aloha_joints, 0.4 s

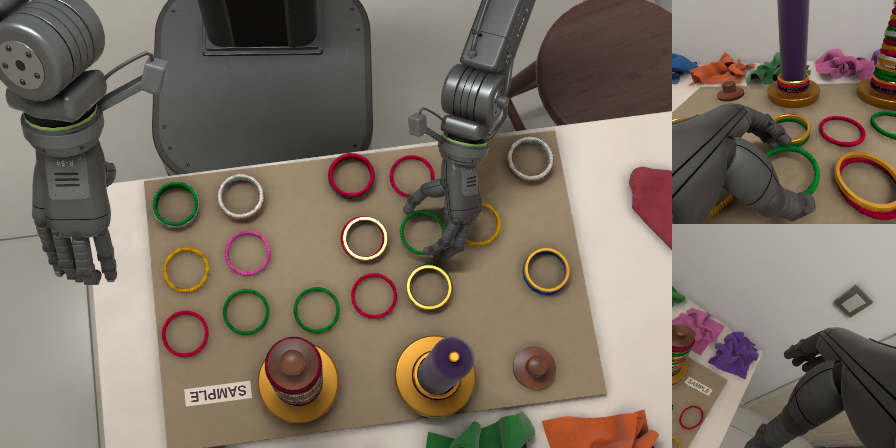R joints 132 28 -115 96 -88 67 -113, 563 -80 468, 0 0 -100, 100 0 0, 81, tips 13 -10 103, 18 89 104, 3 90 105, -11 90 102, -24 88 86. L joints -12 41 -17 104 16 -26 73, 466 255 36, 32 -54 -78, -90 -44 -6, 55, tips 14 -6 104, 20 -70 106, 5 -77 105, -8 -34 51, -18 -33 46. Torso joints 797. Camera 802 122 1370, -25 1 -97, 2 100 1
[-0.204, 0.718, -0.291, 1.809, 0.279, -0.452, 1.279, 0.69, 0.014, -0.006, 0.104, 0.020, -0.070, 0.106, 0.005, -0.077, 0.105, -0.008, -0.034, 0.051, -0.018, -0.033, 0.046, 2.299, 0.482, -2.007, 1.675, -1.536, 1.169, -1.972, 1.00, 0.013, -0.010, 0.103, 0.018, 0.089, 0.104, 0.003, 0.090, 0.105, -0.011, 0.090, 0.102, -0.024, 0.088, 0.086, 0.797]

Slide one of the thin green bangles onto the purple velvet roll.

[-0.012, 0.790, -0.296, 1.937, 0.369, -0.727, 1.345, 0.50, 0.013, -0.012, 0.104, 0.020, -0.071, 0.106, 0.005, -0.072, 0.105, -0.008, -0.035, 0.050, -0.017, -0.033, 0.046, 2.299, 0.482, -2.007, 1.676, -1.537, 1.169, -1.971, 1.00, 0.013, -0.010, 0.103, 0.018, 0.089, 0.104, 0.003, 0.090, 0.105, -0.011, 0.090, 0.102, -0.024, 0.088, 0.086, 0.798]
